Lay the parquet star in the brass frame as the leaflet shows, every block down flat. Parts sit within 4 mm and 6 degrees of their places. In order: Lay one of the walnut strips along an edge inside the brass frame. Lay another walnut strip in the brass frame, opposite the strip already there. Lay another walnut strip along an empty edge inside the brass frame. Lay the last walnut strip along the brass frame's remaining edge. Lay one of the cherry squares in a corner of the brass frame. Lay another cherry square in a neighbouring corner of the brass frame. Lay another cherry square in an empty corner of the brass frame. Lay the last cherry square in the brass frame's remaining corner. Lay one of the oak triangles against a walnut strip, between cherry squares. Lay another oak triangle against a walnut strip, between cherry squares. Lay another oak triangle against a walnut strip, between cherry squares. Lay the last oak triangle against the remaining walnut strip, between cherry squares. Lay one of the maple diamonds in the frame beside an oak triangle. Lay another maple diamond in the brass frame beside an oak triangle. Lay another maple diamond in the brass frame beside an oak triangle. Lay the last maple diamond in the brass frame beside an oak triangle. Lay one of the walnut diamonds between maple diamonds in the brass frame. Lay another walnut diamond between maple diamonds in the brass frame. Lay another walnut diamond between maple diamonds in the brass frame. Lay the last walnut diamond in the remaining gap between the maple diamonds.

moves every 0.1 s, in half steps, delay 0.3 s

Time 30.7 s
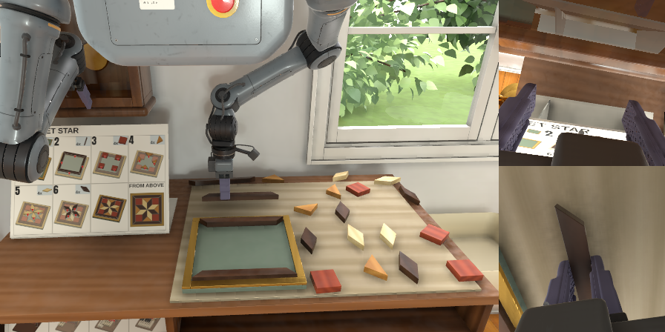C525 R481639490500600501494499600021e545532502 L375571498498583556600500505094e391568405

R550496417500444500500
R553498415500442500500e516498498
R553500415500442500500e524510489
R552500416499442498500e544532469
R554500412499442498500e560546450
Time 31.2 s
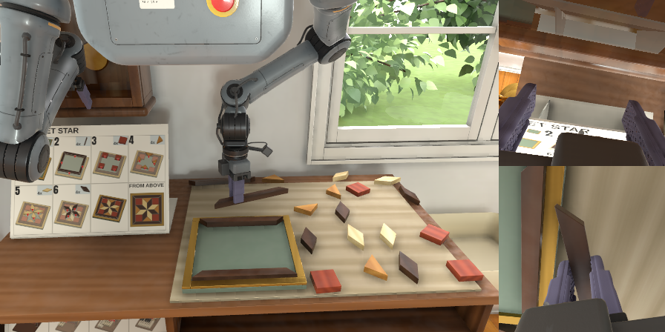C525 R490634475500600500461500592021e551529502 L375572498498583556600500505094e391568405

R552502413500444500500e567544442
R553502415500444500500e567536439
R553500415500442500500e565526440
R552500416500442500500e558514451
R545500423500448500500e541504471
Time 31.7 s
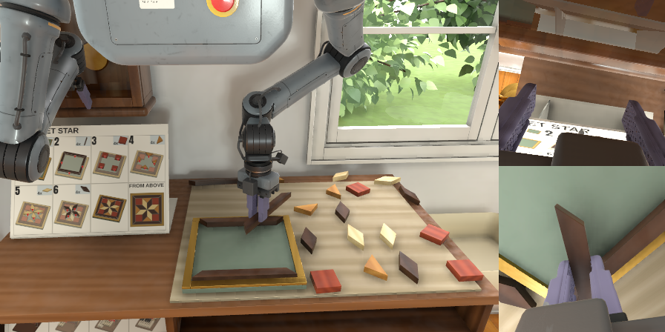C525 R506634449500600500415500553021e564537493 L375572498498583556600500505094e391568405

R537500437500458500500e515496496
R526498455500468500500e497494512
R515498474498480501500e491494514
R509504488498490501500e496496505
R503508498e502500499
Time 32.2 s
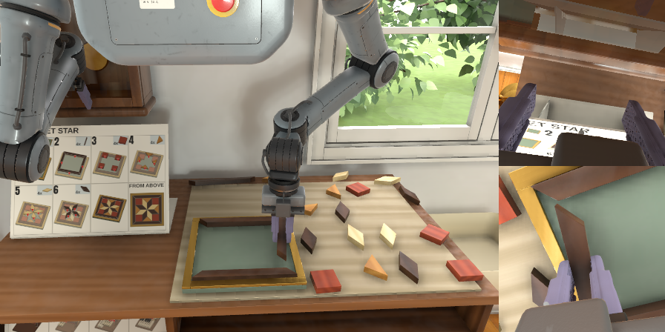C525 R519634427501600500400501505021e576541482 L375572498498583556600500505094e391568405

R500506500e502502496
Re499500498
R500500500
hold
hold
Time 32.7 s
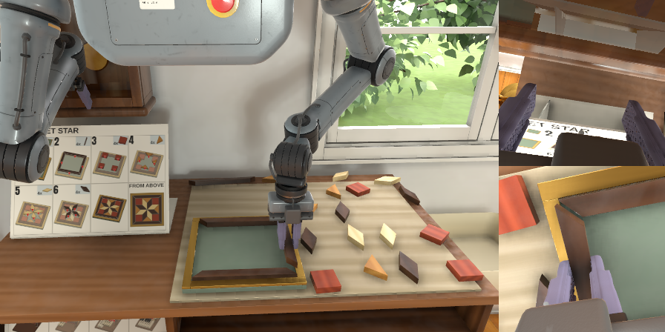C525 R522635424500600500400500495021e575540484 L375572498498583556600500505094e391568405

R500508500503500500500e504504495
R500514500e504506492
R502512499e500504497
R500510500e497502500
R498512501e498504497
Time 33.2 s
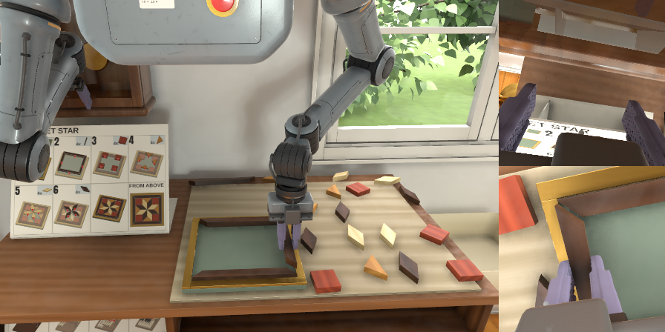C525 R521636424500600500400500495021e575540483 L375572498498583556600500505094e391568405

R500514500e501504494
R500514500e504504492
R500510503e508502491
R500506500e508504491
R500506497e507504490
